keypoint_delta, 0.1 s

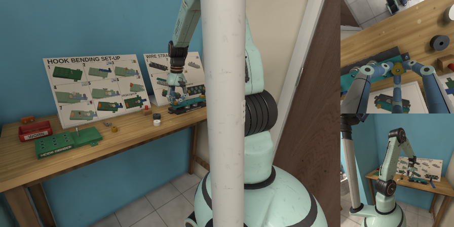R 33 308 839, 0 100 1, -97 0 25, 23, tips 0 -18 146, 18 10 146, -17 10 146. Base. Camera 364, 1 41 91, 100 -2 0

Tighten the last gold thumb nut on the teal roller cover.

R500500499477500493519499509t500516492i480489488m520489488 B500500500
